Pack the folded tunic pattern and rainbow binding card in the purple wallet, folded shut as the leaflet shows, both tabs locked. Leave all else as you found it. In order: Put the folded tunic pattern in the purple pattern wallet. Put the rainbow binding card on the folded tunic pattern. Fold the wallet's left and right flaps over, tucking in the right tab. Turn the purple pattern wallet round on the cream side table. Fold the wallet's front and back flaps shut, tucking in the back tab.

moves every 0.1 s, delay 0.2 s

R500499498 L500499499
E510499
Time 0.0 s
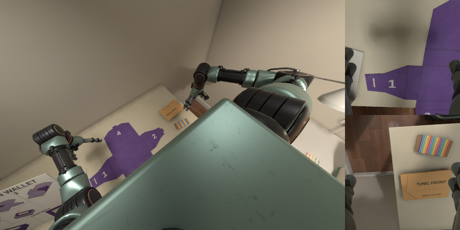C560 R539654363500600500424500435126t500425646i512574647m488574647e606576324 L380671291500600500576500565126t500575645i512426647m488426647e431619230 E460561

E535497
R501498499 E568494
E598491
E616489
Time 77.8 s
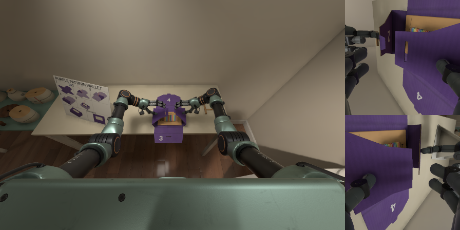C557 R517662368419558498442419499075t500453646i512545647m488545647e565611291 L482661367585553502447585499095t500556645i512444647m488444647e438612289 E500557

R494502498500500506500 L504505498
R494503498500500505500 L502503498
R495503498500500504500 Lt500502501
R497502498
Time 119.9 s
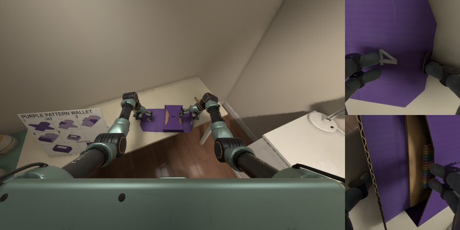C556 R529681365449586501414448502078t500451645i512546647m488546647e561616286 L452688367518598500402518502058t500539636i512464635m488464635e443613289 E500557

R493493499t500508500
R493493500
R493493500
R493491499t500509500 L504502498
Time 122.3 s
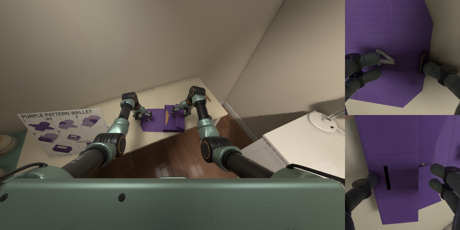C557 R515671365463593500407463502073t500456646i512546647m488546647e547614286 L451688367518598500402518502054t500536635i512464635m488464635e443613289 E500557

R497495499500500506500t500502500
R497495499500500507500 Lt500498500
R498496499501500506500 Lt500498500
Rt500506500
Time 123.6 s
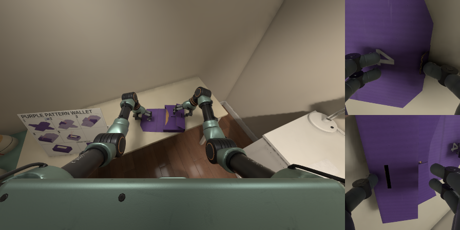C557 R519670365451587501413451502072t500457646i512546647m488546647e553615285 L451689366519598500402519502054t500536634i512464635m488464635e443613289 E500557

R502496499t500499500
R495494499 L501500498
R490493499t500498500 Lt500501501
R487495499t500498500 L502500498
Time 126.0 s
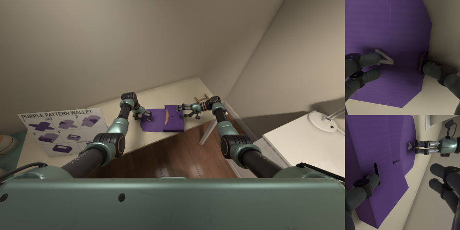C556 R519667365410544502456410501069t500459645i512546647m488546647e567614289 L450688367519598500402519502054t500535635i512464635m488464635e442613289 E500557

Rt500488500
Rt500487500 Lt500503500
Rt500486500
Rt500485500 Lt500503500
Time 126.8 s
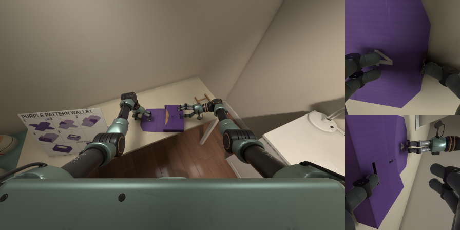C556 R520666366407537501463407501071t500458646i512546647m488546647e570610293 L450689367519598500402519502056t500537634i512464635m488464635e442613289 E500557

Rt500482499 L506493499
Rt500481499 L504486500t500498500
Rt500480498 L504480500t500497500
Rt500479498 L504478500t500495500
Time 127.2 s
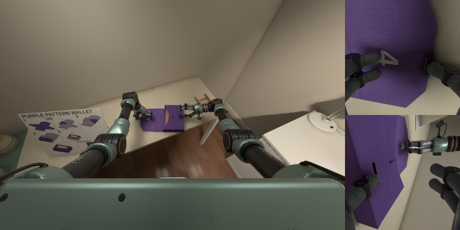C556 R520667366407537501463407501071t500458645i512546647m488546647e570610294 L452686367519598500402519502060t500541635i512464635m488464635e443613289 E500557

Rt500478498 L505479500
Rt500477498 L507482500t500494499
L508483500t500494499
Rt500477498 L511483500
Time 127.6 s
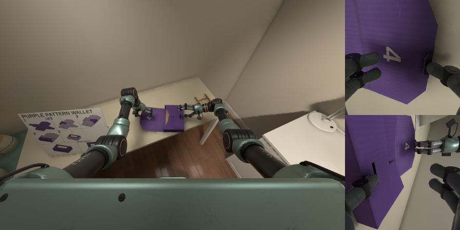C556 R520666366407537501463407501071t500457645i512546647m488546647e570610294 L454678367519598500402519502059t500541636i512464635m488464635e444614288 E500557

Rt500476498 L513483500t500493499
L516483500
L518483500
Rt500476497 L522483499t500491500
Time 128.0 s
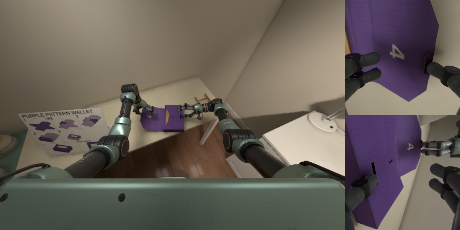C556 R520666366407537502463407501072t500456645i512546647m488546647e570610294 L457671367518598500402518502060t500541636i512464635m488464635e446615288 E500557

L524483499t500491500
L512485500t500491499
Rt500476497 L492489500499500497500
L475501501
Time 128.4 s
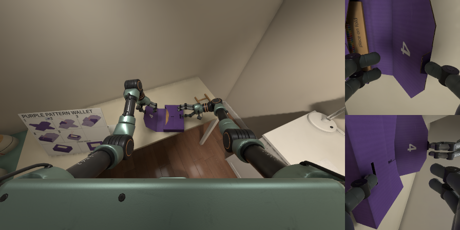C556 R520666366407537501463407501073t500456645i512546647m488546647e570610294 L464663367518598500402518502056t500537636i512464635m488464635e451614288 E500557

R501507498t500475497 L468516501t500499500
L470530501500500499500t500503499
L477536501500500498500t500504499
L485528501t500504499
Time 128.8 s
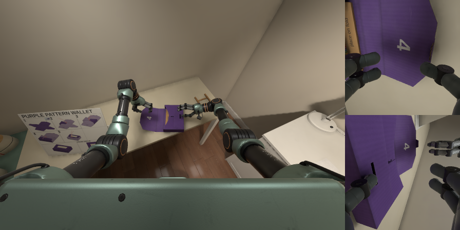C556 R520666366407537501463407501073t500456645i512546647m488546647e570610294 L454666367521598500402521502050t500532635i512464635m488464635e445614288 E500557

L494513501
hold
Rt500475497 L501500500
hold
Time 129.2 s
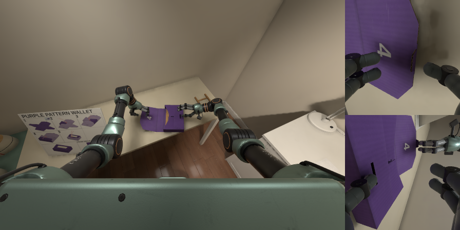C556 R520666366407537501463407501073t500456645i512546647m488546647e570610294 L449676367522597499403522502055t500536634i512464635m488464635e440614288 E500557

hold
hold
L500500502
Rt500474497
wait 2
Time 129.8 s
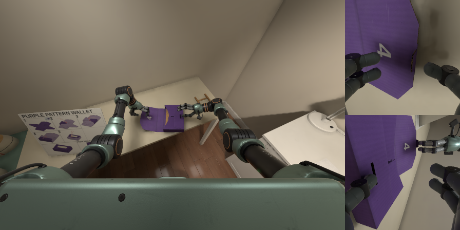C556 R520666366407537501463407501073t500456645i512546647m488546647e570610294 L449676367522597500403522502055t500536634i512464635m488464635e440614288 E500557

L502514500500500497500t500502503i500495506m500495506
R501507498 L505525500500500494500t500511511i500492510m500492510
R501506498 L512518500500500491500t500519511i500486509m500486509
L519501500500500489500i500489505m500489505
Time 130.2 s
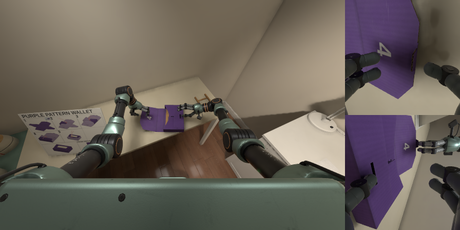C556 R520666366407537502463407501073t500455645i512546647m488546647e570610294 L449678367524597500403524502057t500537635i512463637m488463637e439613289 E500557

L522489500500500490500i500489503m500489503
R502506497 L522483499500500492500t500503500i500494501m500494501
L522480499500500493500t500502499
Rt500476497 L523480499500500492500t500501500i500499500m500499500
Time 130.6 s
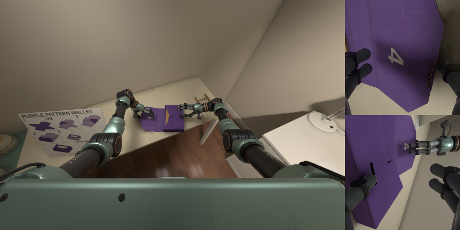C556 R520666366407537501463407501074t500455645i512546647m488546647e570610294 L456680367537593499407537502091t500555646i512448646m488448646e439613289 E500557

Rt500477497 L524481500499500490500
L523482500499500488500
L519481500500500488500
Rt500478497 L515481499500500489500
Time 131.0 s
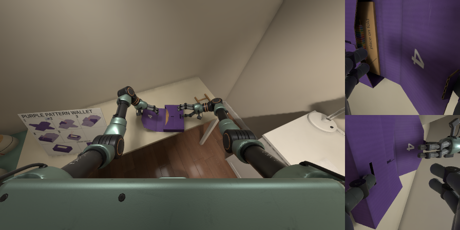C556 R520666366407537502463407500075t500454645i512546647m488546647e570610293 L466672367548588499412548502096t500558645i512444647m488444647e441614288 E500557

L515488499499500491500
L517497500499500493500t500499500
Rt500479497 L517502500500500495500
L515502500500500496500
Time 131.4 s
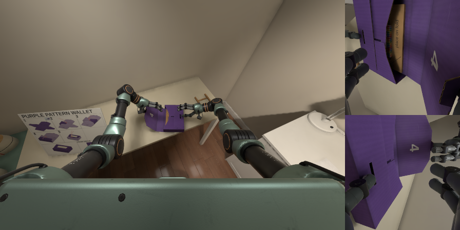C556 R520666366407537502463407500075t500454645i512546647m488546647e570610293 L474665367561579499421561501097t500558646i512444647m488444647e441614288 E500557

Rt500479498 L515498499500500497500t500497500
Rt500479498 L516492500500500497500t500496500
Rt500480498 L518490499500500497500
L519490499500500497500
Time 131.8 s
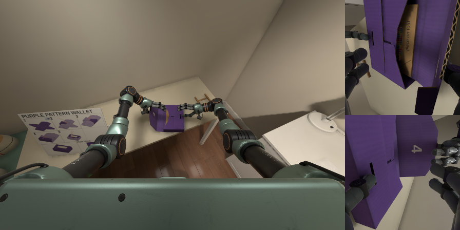C556 R520666366407537502463407500075t500454645i512546647m488546647e570610293 L480665367566575499425566501098t500559645i512444647m488444647e443614288 E500557

L520492499500500496500t500496501
L518494499500500494500
Rt500481498 L511497499
L505500500
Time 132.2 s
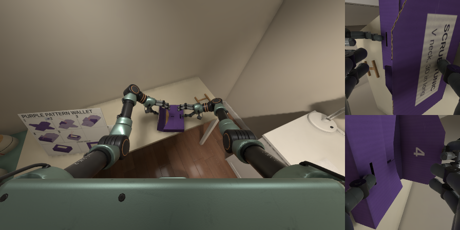C556 R520666366407537502463407500075t500454645i512546647m488546647e570610293 L488661366569573499427569502096t500557645i512444647m488444647e447614288 E500557

hold
Lt500499500
hold
Rt500482499 L503500499499500497500t500501500
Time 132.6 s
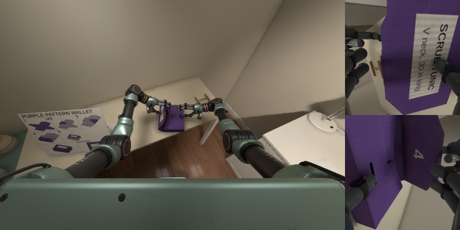C556 R520666366407537502463407500074t500454645i512546647m488546647e570610293 L490660366571570499430571502094t500555646i512444647m488444647e448614288 E500557

R502505498 L509499499499500493500
L512499500500500490500
L511499500500500489500
R502504497 L509500500500500488500
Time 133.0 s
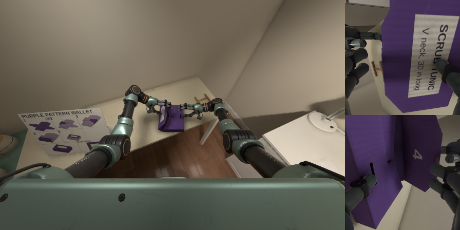C556 R520666366407537502463407500074t500454645i512546647m488546647e570610293 L492660366574567499433574501095t500556645i512444647m488444647e448614288 E500557

L508501500499500487500t500501500
Rt500484498 L507503500499500488500
L505504499500500489500
L504505499500500491500
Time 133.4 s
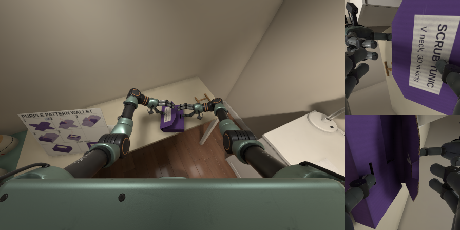C556 R520665366407537502463407500075t500453646i512546647m488546647e570611293 L496659366584554498446584501094t500556646i512444647m488444647e446613289 E500557

L503505499500500493500t500503500
Rt500485499 L502504499
L501502499t500504500
L501501499500500500500t500505500
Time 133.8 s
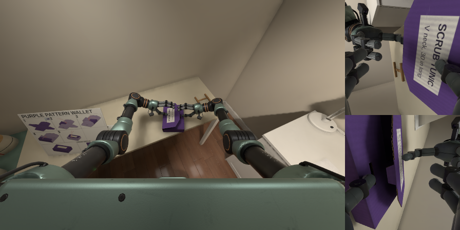C556 R520665366407537502463407500075t500453645i512546647m488546647e570611292 L498661366591542498458591501093t500554646i512444647m488444647e445611292 E500557

Rt500486499
R502505498 Lt500506499
hold
Rt500486499 Lt500506499
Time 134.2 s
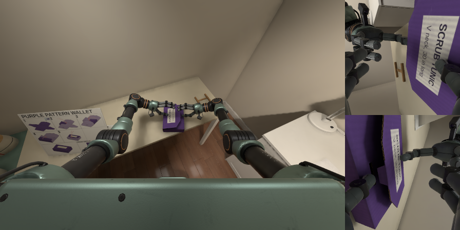C556 R520665366407537502463407500075t500453645i512546647m488546647e570611292 L499661366591541498459591501094t500555646i512444647m488444647e445610292 E500557

hold
hold
Rt500487499
Lt500506499
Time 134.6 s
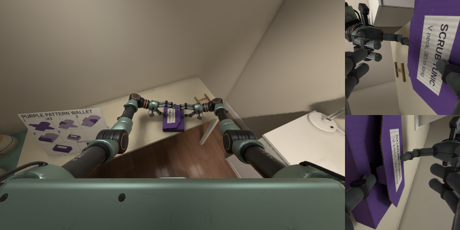C556 R520666366407537502463407500075t500454645i512546647m488546647e570610293 L499661366591541498459591501095t500556646i512444647m488444647e445610292 E500557

L499501499
L499502499500500500500
L499503499
L499503500
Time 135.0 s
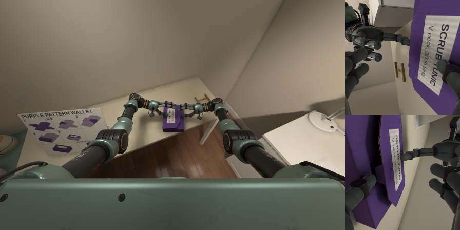C556 R520666366407537502463407500074t500454645i512546647m488546647e570610293 L499661366591541498459591501096t500557646i512444647m488444647e445610292 E500557

L499503500
L500503499t500504499
L500503499
Rt500487500 L500504499
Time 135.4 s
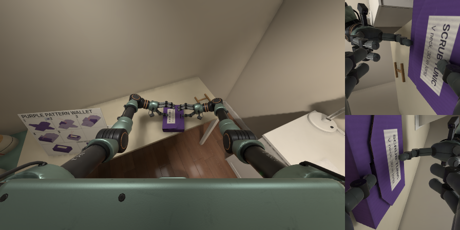C556 R520666366407537502463407500074t500454645i512546647m488546647e570610293 L499662366591540498460591501096t500558646i512444647m488444647e445610293 E500557

hold
hold
R501503497 Lt500507499
R502498498 L499496499
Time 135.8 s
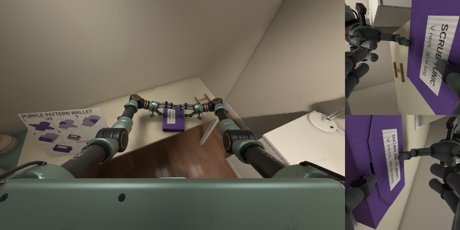C556 R520666366407537502463407500074t500454645i512546647m488546647e570610293 L499663366591541498459591501094t500555645i512444647m488444647e445609293 E500557

R503492498 L498490499
R508483497 L494481499t500506499
R513475496500501499500t500494499 L489474499500500501500t500499501
R521474497500501492500t500505500 L480477498500500506500t500496501
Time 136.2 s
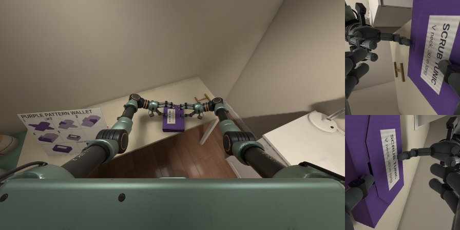C557 R521664365407537502463407501080t500448646i512546647m488546647e570612290 L498661366591541498459591501099t500561645i512444647m488444647e445611291 E500557

R528477497500500485500t500510500 L473483498501500512500t500495501
R532479498500499482500t500509500 L469487499501500516500
R530482499499500483500 L470489500500500515500
R519488500499500489500 L481493500500500510500
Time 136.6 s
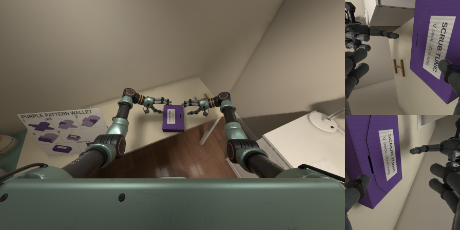C557 R529655365412548502452412501081t500448645i512546647m488546647e575616284 L490653366587549499451587501097t500559645i512444647m488444647e442614287 E500557

Rt500501500 L494497500
R500499499 L500499499
L500499499
hold
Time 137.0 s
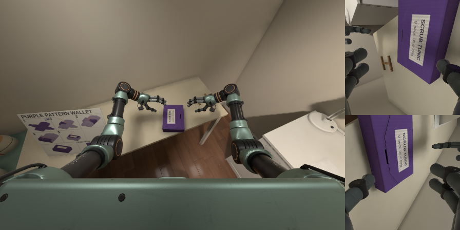C557 R538650364421562502438421502076t500452645i512546647m488546647e578616284 L482650366579562499438579501096t500557646i512444647m488444647e439614287 E500557

hold
L500499498
R499499498 L500498497
hold
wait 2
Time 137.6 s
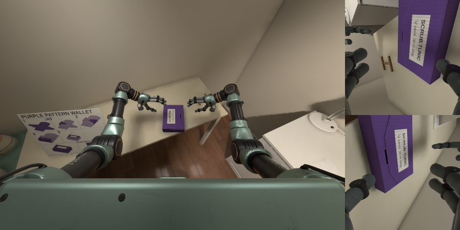C557 R537650364421562502438421502076t500453645i512546647m488546647e578616284 L482650366579562499438579501096t500557646i512444647m488444647e439614286 E500557

hold
hold
hold
hold
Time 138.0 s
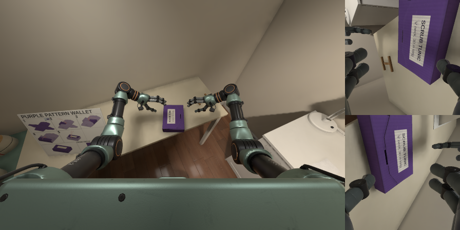C557 R537650364421562501438421502076t500453645i512546647m488546647e578616284 L482650365579562499438579501096t500557646i512444647m488444647e439614286 E500557

hold
hold
hold
hold
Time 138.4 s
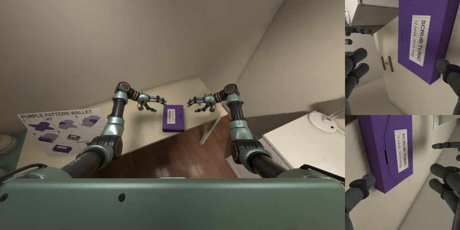C557 R537650364421562501438421502076t500453645i512546647m488546647e578616284 L482650365579562499438579501096t500557646i512444647m488444647e439614286 E500557

done
